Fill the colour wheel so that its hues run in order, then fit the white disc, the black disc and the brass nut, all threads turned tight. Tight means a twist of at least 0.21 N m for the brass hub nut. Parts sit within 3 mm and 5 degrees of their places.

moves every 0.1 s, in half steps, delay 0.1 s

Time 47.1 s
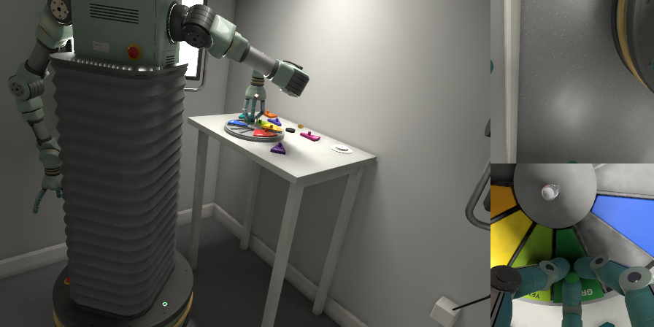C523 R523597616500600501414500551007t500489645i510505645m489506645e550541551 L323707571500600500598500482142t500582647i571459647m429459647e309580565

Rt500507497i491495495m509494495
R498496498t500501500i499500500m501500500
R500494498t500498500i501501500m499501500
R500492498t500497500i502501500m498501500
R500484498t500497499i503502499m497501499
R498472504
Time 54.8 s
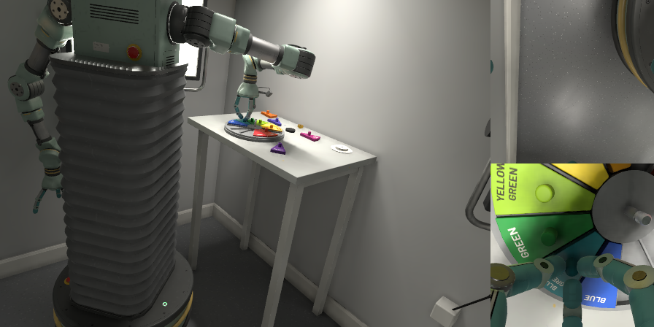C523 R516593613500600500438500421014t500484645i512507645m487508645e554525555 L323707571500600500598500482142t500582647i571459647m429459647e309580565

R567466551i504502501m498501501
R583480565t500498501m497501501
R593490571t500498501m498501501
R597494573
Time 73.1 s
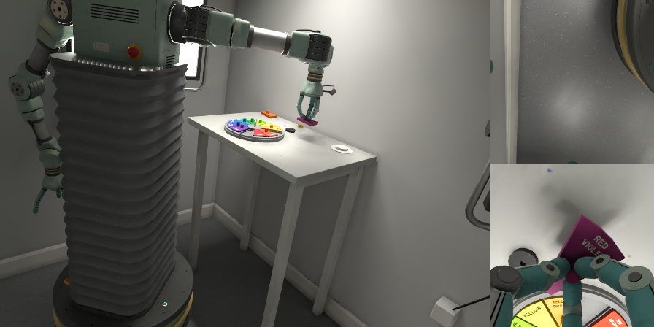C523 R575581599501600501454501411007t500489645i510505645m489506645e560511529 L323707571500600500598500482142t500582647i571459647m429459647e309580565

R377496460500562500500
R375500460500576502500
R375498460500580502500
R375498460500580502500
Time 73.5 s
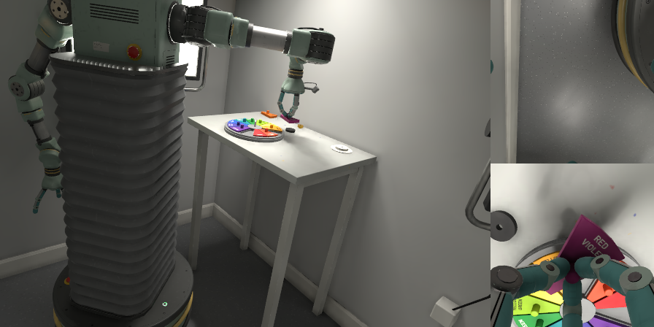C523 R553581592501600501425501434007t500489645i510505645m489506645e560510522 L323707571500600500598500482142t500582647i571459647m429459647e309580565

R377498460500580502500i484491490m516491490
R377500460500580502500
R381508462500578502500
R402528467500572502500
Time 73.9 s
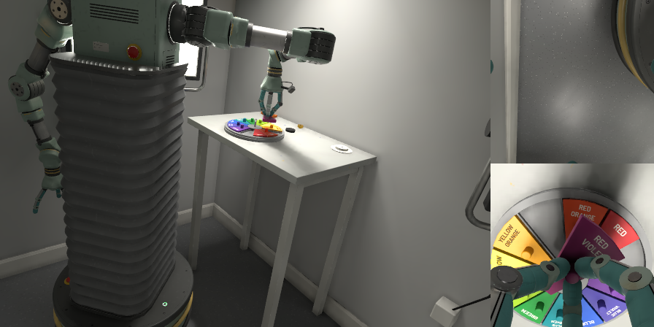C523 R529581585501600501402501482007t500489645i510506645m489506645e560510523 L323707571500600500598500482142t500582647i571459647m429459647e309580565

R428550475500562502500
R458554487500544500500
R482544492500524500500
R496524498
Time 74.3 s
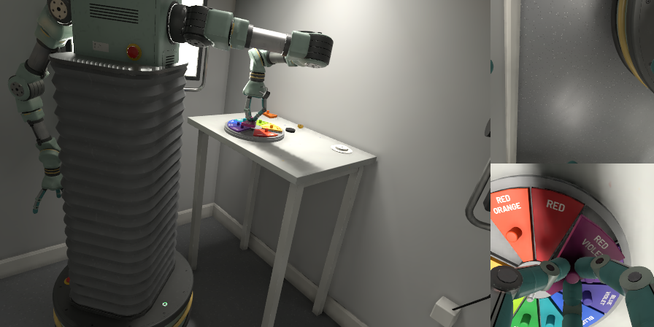C523 R520589582501600500401501510007t500489645i510506645m489506645e560514527 L323707571500600500598500482142t500582647i571459647m429459647e309580565

hold
hold
hold
R500502496
R502508496500502500500
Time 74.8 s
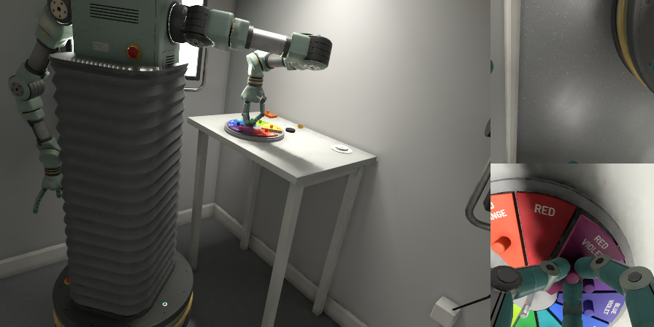C523 R519592582501600500401501512007t500489645i510506645m489506645e560514527 L323707571500600500598500482142t500582647i571459647m429459647e309580565

R502516496
R500520496
R498520496
R498516498
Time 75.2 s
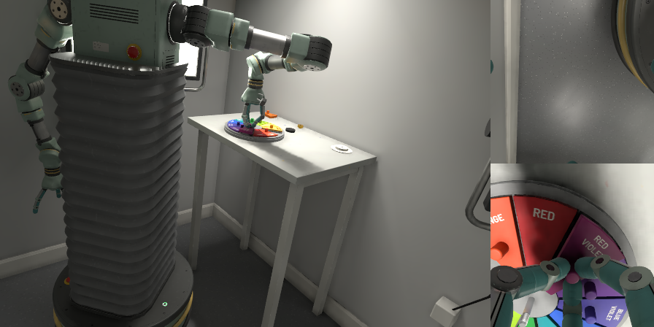C523 R520595581501600500401501513007t500489645i510506645m489506645e560515528 L323707571500600500598500482142t500582647i571459647m429459647e309580565

hold
hold
hold
Rt500509495i488493493m512493493
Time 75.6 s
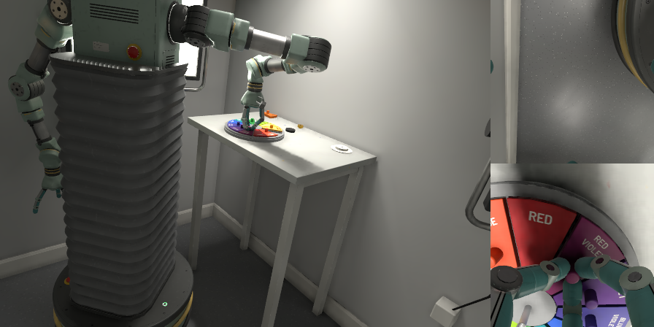C523 R520597581501600500401501513007t500489645i510506646m489506645e560516528 L323707571500600500598500482142t500582647i571459647m429459647e309580565

Rt500503499i496498498m504497498
R500494498t500499500i501500500m499500500
R500492498t500498500i502501500m498501500
R500482498t500497500i503502500m497502500
R498468498t500497500
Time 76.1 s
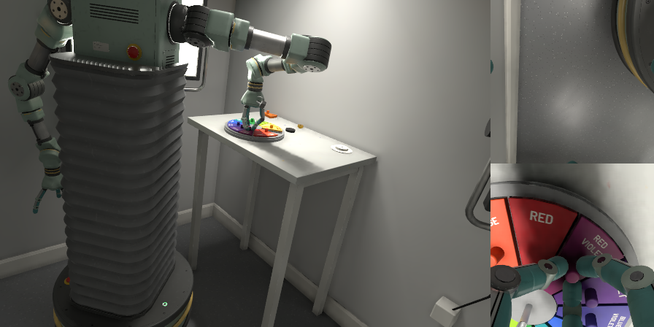C523 R520596581501600500401501513012t500486646i512507646m487507646e560515528 L323707571500600500598500482142t500582647i571459647m429459647e309580565

R498444500
R498428500500500502500t500497500i502501500m499501500
R498430500i502501500m499501500
R498448498t500498501m498501501
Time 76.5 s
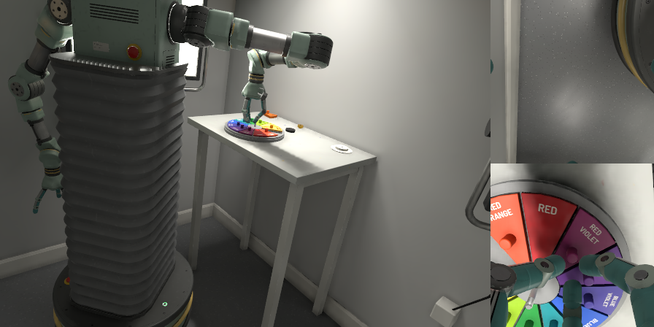C523 R520584581500600500401500513018t500483646i515508646m485509646e560512525 L323707571500600500598500482142t500582647i571459647m429459647e309580565

R498470498i502501501
hold
Rt500499500
hold
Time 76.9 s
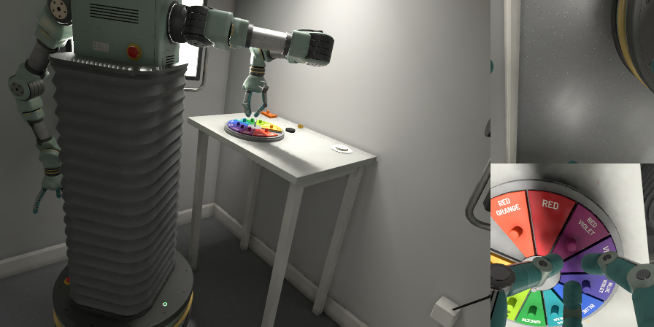C523 R520582581500600500401500513021t500481647i516509647m484509647e560511525 L323707571500600500598500482142t500582647i571459647m429459647e309580565

hold
B501497505
B505489519
B510479536
B513473545
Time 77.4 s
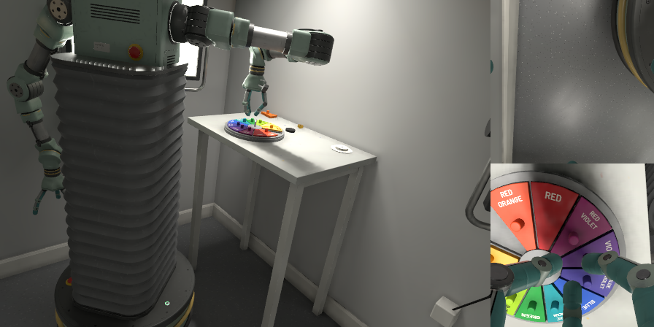C523 R520581587501600500400501508021t500481647i516509647m484509647e564512533 L324708567501600500599499487142t500582647i571459647m429459647e312580561

B512475541
B508484526
hold
hold
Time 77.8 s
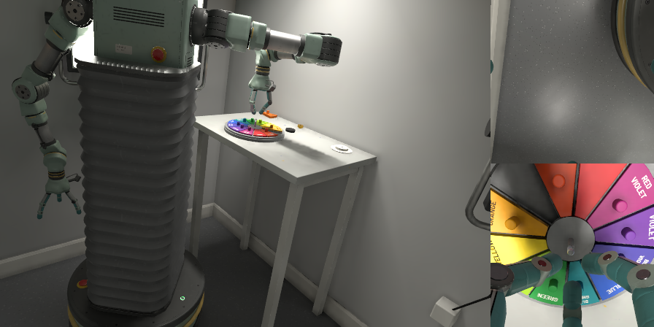C523 R526583599499600500400499500021t500481647i516509647m484509647e571512548 L331707563500600500600500495142t500582647i571459647m429459647e317580555

hold
hold
R508502502
hold
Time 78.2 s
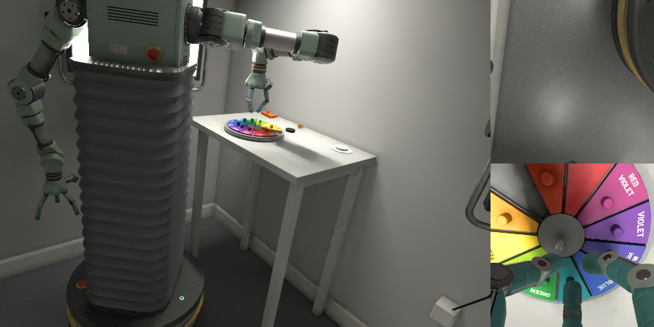C523 R523581598500600500400500500021t500481647i516509647m484509647e571511547 L329708562501600500600499495142t500582647i571459647m429459647e317580555

hold
hold
hold
R496496498
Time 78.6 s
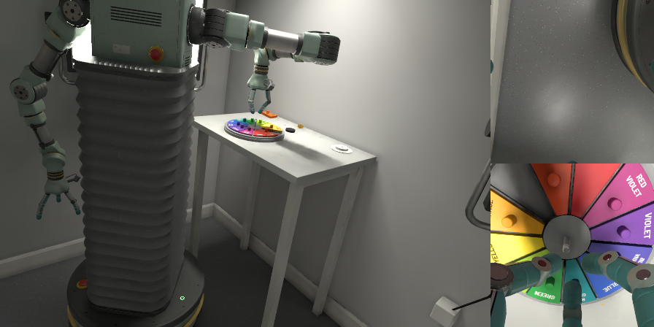C523 R524582598500600500400500500021t500481647i516509647m484509647e571511547 L330707562500600500600500495142t500582647i571459647m429459647e317580555

R500498510
R508498528 L500498500
R517500558
R523500584
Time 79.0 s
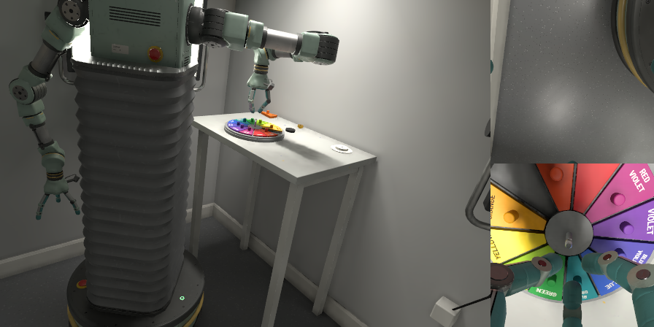C523 R525582605500600500400500500021t500481647i516509647m484509647e570512550 L330707562500600500600500495142t500582647i571459647m429459647e317580555

R527502608
R530500618
R532500624
R532500624
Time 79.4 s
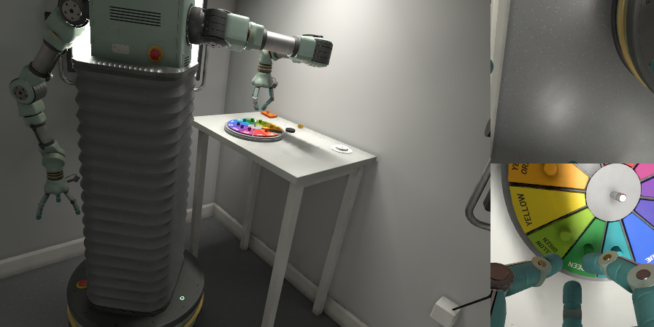C523 R530583623500600500400500500021t500481647i516509647m484509647e567516564 L330707563500600500600500495142t500582647i571459647m429459647e317580555

R532500626502502498500
R534502624
R534500626e453502597
R534502624
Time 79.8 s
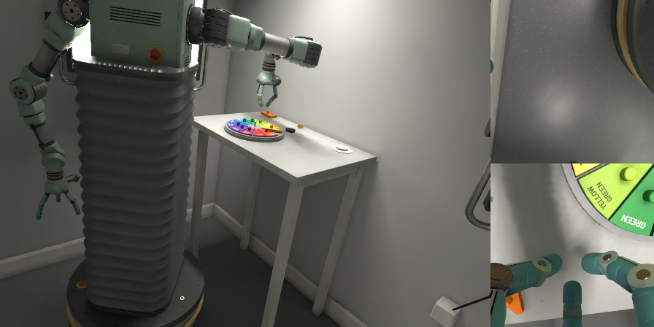C523 R536583645500600499400500501021t500481647i516509647m484509647e561519580 L330707562500600500600500495142t500582647i571459647m429459647e317580555

R534500626
R532504622
R530514614
R525528596
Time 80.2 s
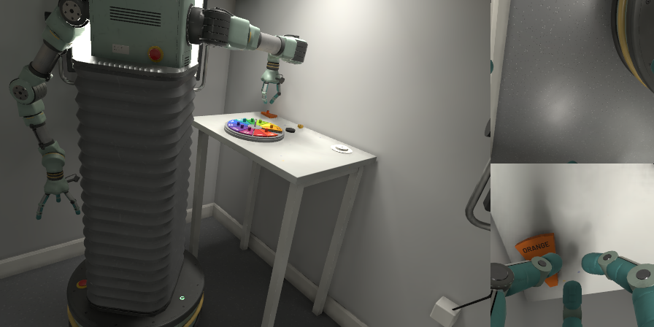C523 R542585667500600500400500501021t500481647i516509647m484509647e549519598 L330707562500600500600500495142t500582647i571459647m429459647e317580555

R517536560
R508536528
R504524504
hold
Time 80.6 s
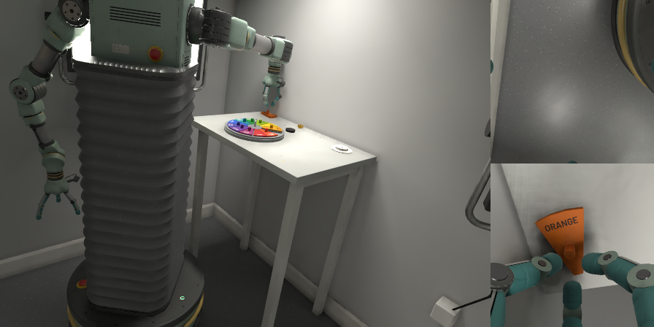C523 R544591676500600500400500501021t500481647i516509647m484509647e540522606 L330707563500600500600500495142t500582647i571459647m429459647e317580555

hold
hold
hold
R500504500
R500512500
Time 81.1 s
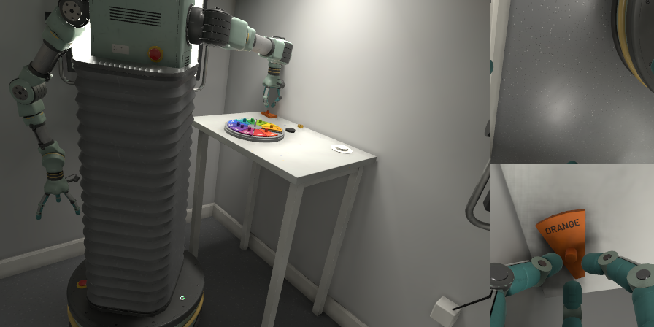C523 R545591676501600500400501501021t500481647i516509647m484509647e540522606 L330707562500600500600500495142t500582647i571459647m429459647e317580555

R500528500500500502500
R500536500
R500536498
R498526498
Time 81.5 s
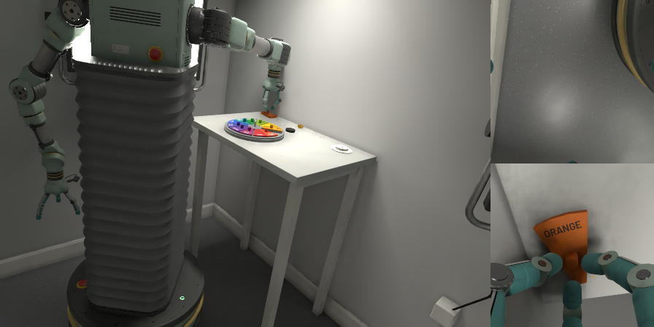C523 R545597676500600500400500501021t500481647i516509647m484509647e538525607 L330707562500600500600500495142t500582647i571459647m429459647e317580555

R498512498
hold
R500498496
hold
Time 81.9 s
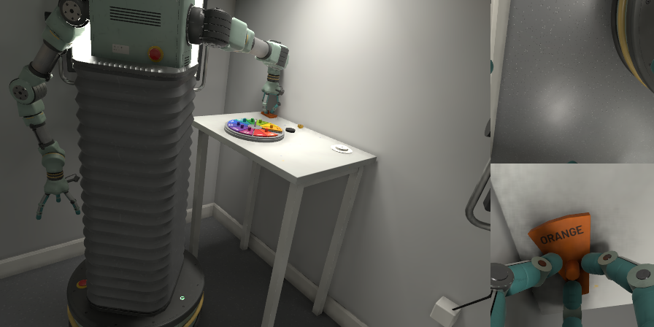C523 R545599676500600500400500501021t500481647i516509647m484509647e537526607 L330707562500600500600500495142t500582647i571459647m429459647e317580555

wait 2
Rt500505500i496498500m504498500
R500498496500498500500i495497500m504497500
Rt500505500m505497500
R500496498500496500500t500501499i498499499m502499499
Rt500507497i492495496m508495496
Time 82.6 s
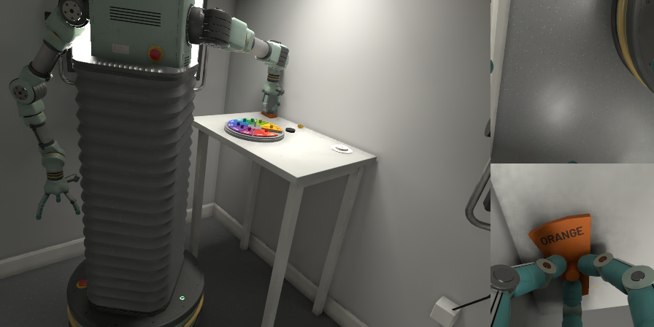C523 R545599676500600500400500500012t500486647i512507647m488507647e537527607 L330707562500600500600500495142t500582647i571459647m429459647e317580555

R498492498t500512495i486492492m513492492
R498484496t500511495i487493493m512493493
R498468496t500511495i486492492m513492492
R498440494i487492492m513493492
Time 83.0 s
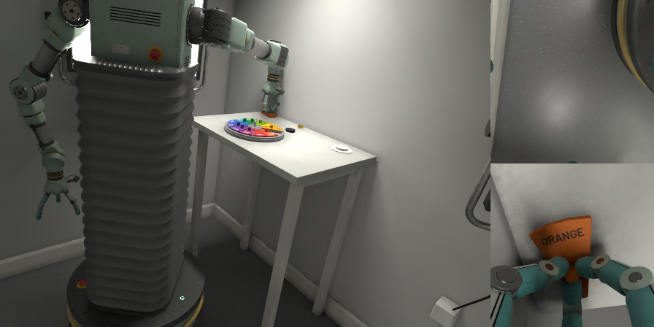C523 R545598676500600500400500499008t500488646i510506646m490506646e538525607 L330707563500600500600500495142t500582647i571459647m429459647e317580555

R498414488t500510495i488492493m512493493
R497408460t500509495
R499420426
R499450392500498500500
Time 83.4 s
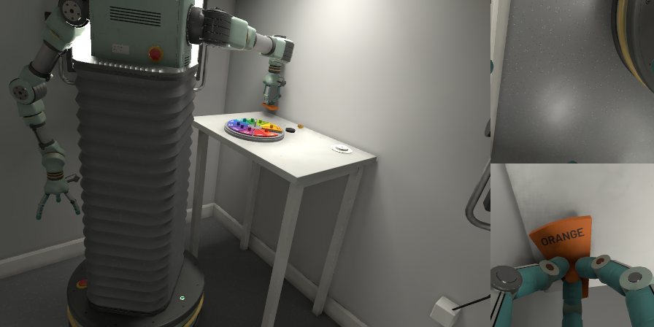C523 R544585673500600500400500499007t500488646i510506646m490506645e547518600 L330707563500600500600500495142t500582647i571459647m429459647e317580555

R498476374500494500500t500510495i487492492m513493493
R496494366498488500500t500512494i485491491m515492491
R496498366498484502500i485491490
R496498368498480502500
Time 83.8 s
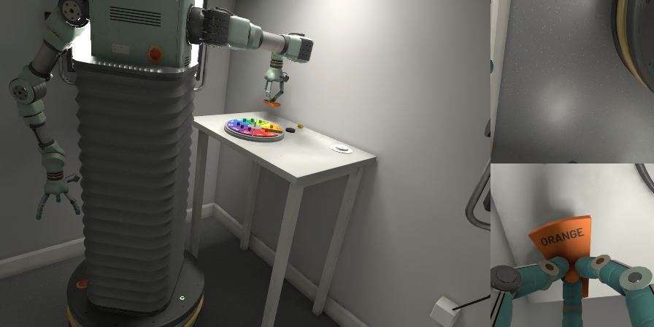C523 R544581651501600501400501495007t500488646i510506646m490506645e561516580 L330707562500600500600500495142t500582647i571459647m429459647e317580555

R496498368498480502500m514491491
R494498368498480500500
R496498368498480500500
R496498368500480500500
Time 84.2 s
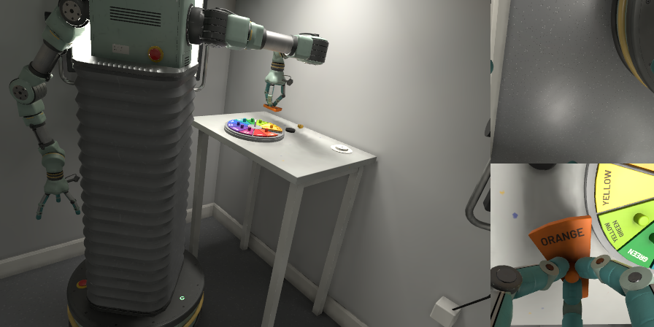C523 R544581628500600500402500483007t500488646i510506646m490506645e568513560 L330707562500600500600500495142t500582647i571459647m429459647e317580555

R496498368500480502500
R496500368500480502500
R496506372498480500500
R496526390498482500500
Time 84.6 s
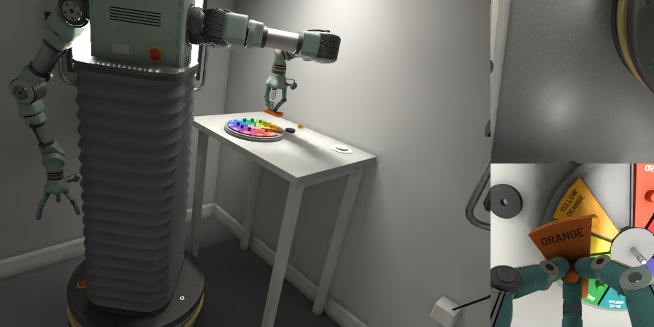C523 R543581605500600501404500471007t500488646i510506646m490506645e571508539 L330707562500600500600500495142t500582647i571459647m429459647e317580555

R497548418498484500500
R497554452
R498546478500494500500
R500526494
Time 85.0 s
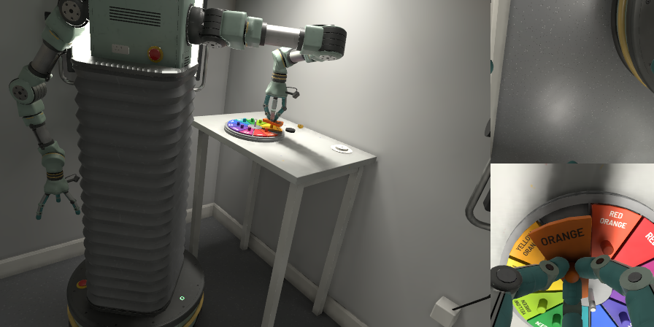C523 R543589592500600500407500462007t500488646i510506646m490506645e571506533 L330707562500600500600500495142t500582647i571459647m429459647e317580555

R500510498500498500500
hold
hold
Ri486491491m514492491
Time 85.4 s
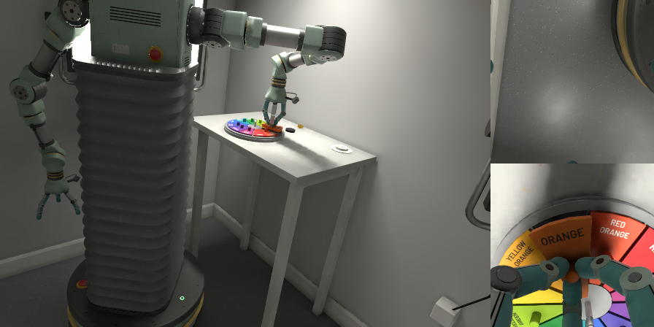C523 R543591592500600500408500461007t500488646i510506646m490506645e571506533 L330707562500600500600500495142t500582647i571459647m429459647e317580555

R498498500
R500502500500498500500
R500508500500494500500
R500516500
R500520498
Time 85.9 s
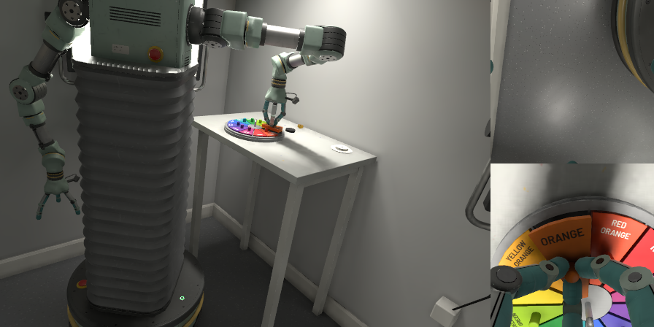C523 R543592592500600500409500460007t500488646i510506646m490506645e571507534 L330707562500600500600500495142t500582647i571459647m429459647e317580555

R500520498
R500516498
R498510500
hold
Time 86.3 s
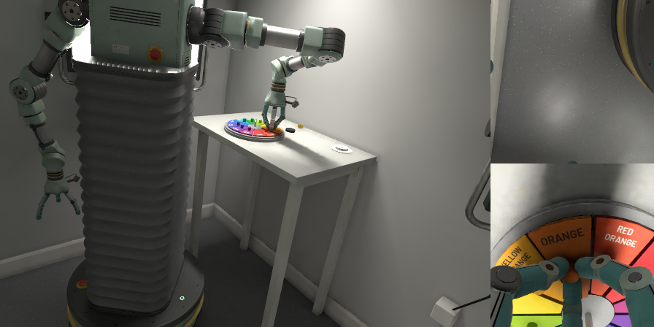C523 R543596592500600500409500459007t500488646i510506646m490506645e571508535 L330707562500600500600500495142t500582647i571459647m429459647e317580555

hold
hold
R498496498t500506497i493495496m507496496
Rt500501500i499500500m501500500
R500494498t500498500i501501500m499501500
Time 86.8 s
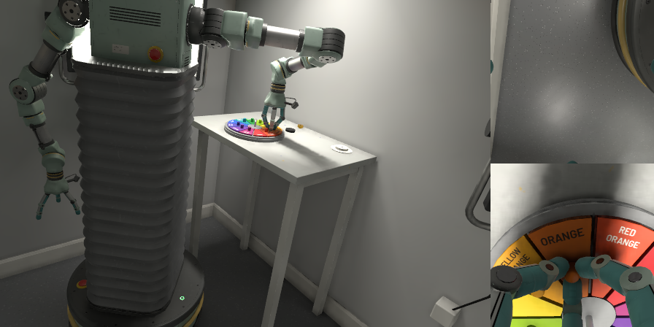C523 R543597592500600500409500459008t500488646i511506646m490506646e571508535 L330707562500600500600500495142t500582647i571459647m429459647e317580555

R500490498t500497500i502501500m498501500
R500482498t500496499i503501499m497502499
R504472496t500493500i507503500m494503500
R530464492500498500500m494503500
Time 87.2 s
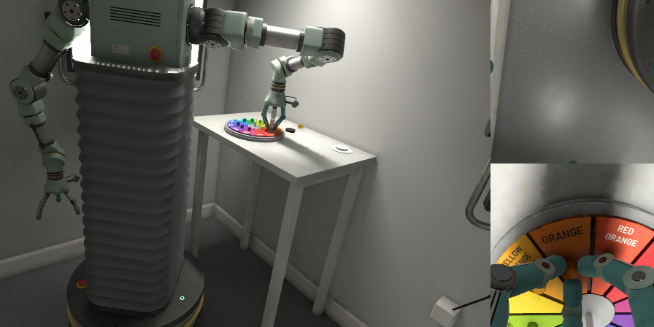C523 R543594592500600500409500459019t500482646i515509646m485509646e571507534 L330707562500600500600500495142t500582647i571459647m429459647e317580555

R562460483i505503501m495503501
R594470479500496500500e495478446
R610482472502494500500t500499500e493484444
R620494472502494500500e493488454
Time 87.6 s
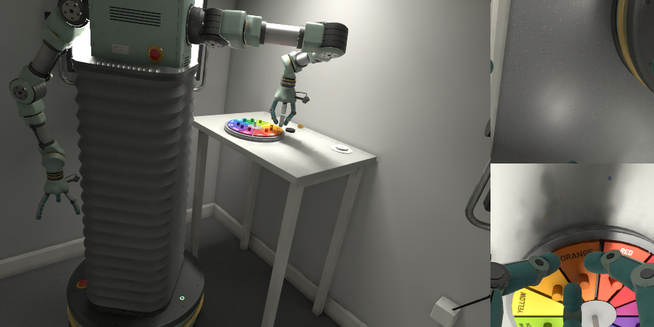C523 R557589589500600500410500457026t500479646i518511647m482511646e570503525 L330707562500600500600500495142t500582647i571459647m429459647e317580555

R624498470500494500500m499500500
R624498472500494498500
R622498470500494498500
R622496470502494498500
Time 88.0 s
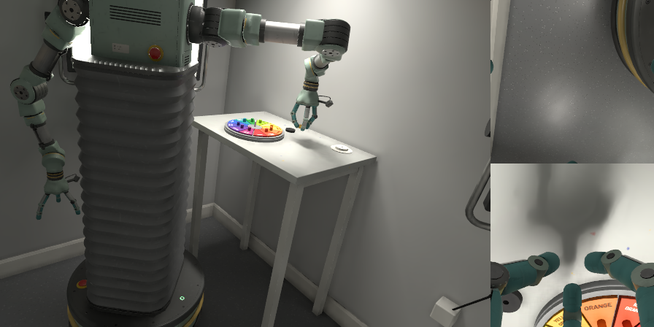C523 R579589584499600500411500454027t500478646i518511647m481511646e569501521 L330707562500600500600500495142t500582647i571459647m429459647e318580555

R622496470500494498500
R622496470
R620498472
R614500474
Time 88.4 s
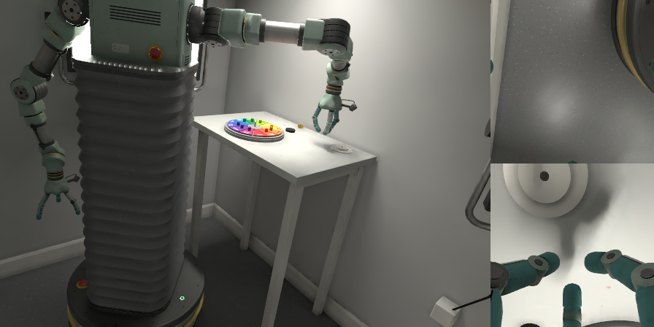C523 R601589579500600500412500452027t500478646i518511647m481511646e570502523 L330707562500600500600500495142t500582647i571459647m429459647e317580555

R600504477
R570510483
R540516489
R516512494
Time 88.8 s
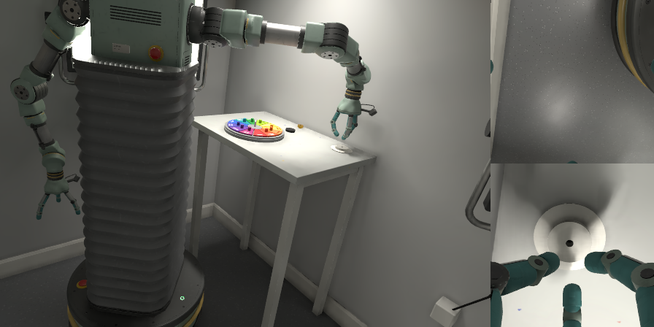C523 R615592576500600500413500451027t500478646i518511647m481511646e571504529 L330707562500600500600500495142t500582647i571459647m429459647e317580555

hold
hold
hold
R498500498t500495500i504503500m496502500
R498504498t500487500i512507500m489507500
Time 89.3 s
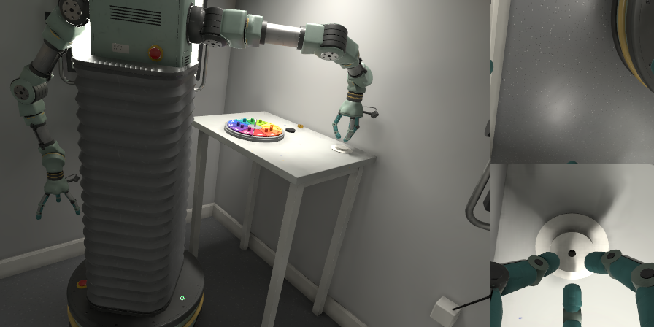C523 R616593576500600500413500451028t500478646i519511647m481511646e571505530 L330707562500600500600500495142t500582647i571459647m429459647e317580555

R498512500t500482500i516509500m485509500
R498518498i513507500
R496526498502500500500
R496530498t500498500
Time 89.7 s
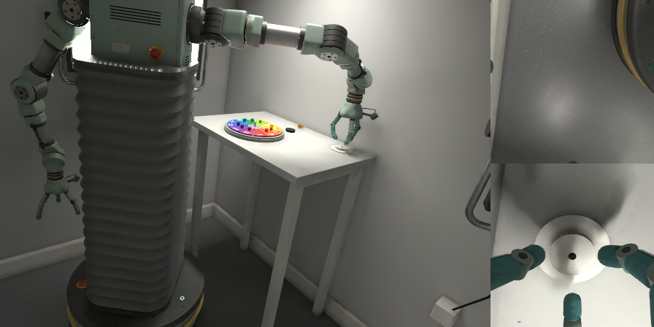C523 R616595576500600500413500451060t500461646i533519647m467519646e571506531 L330707562500600500600500495142t500582647i571459647m429459647e317580555

R498530498
R498526500
R498518498
R498510500
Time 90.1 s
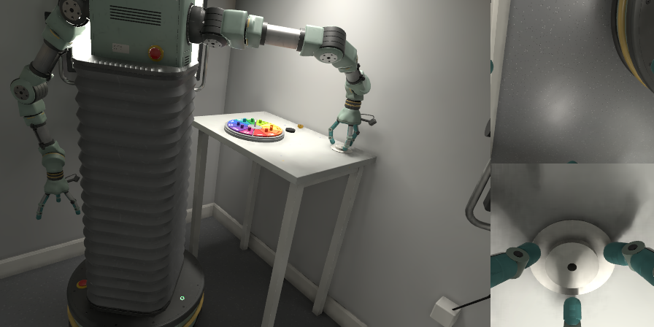C523 R616601576500600501413500451064t500460646i535520647m466520646e571508533 L330707562500600500600500495142t500582647i571459647m429459647e317580555

R498504498
hold
R498500498
hold
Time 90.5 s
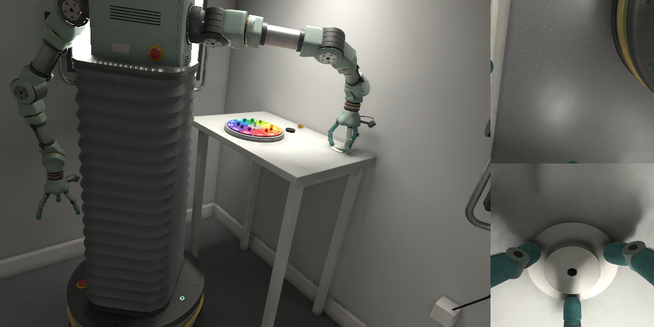C523 R616602576500600500412500452063t500460646i534520646m466520646e571508534 L330707562500600500600500495142t500582647i571459647m429459647e317580555

hold
R498502498t500508500i493496500m507496500
R498504498t500502500i498499500m502499500
R498506500t500505499i492496499m507496499
R498508500t500509498i487492497m512493497
Rt500511497i485492496m514492496
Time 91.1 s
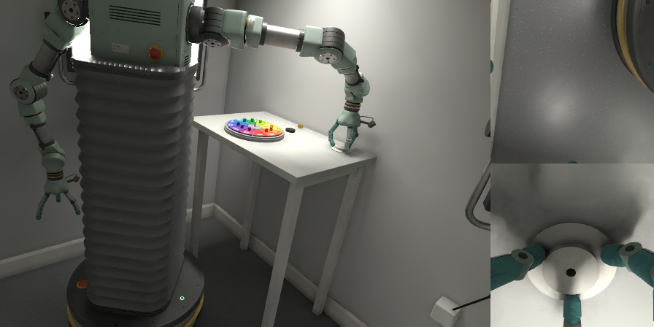C523 R616602576500600500412500452054t500465646i531518646m470518646e571508534 L330707562500600500600500495142t500582647i571459647m429459647e317580555

R500508500t500510498i487493497m512493497
R498508500t500509498i488493497m510494497
R498510500i489492497
Ri490492497
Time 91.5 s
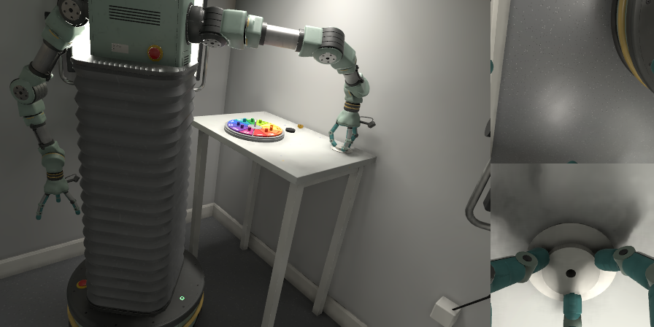C523 R616602576501600501412501452044t500469645i526516645m475515645e571508534 L330707562500600500600500495142t500582647i571459647m429459647e317580555

R498512500
hold
R498506498
R498490498
R498468498
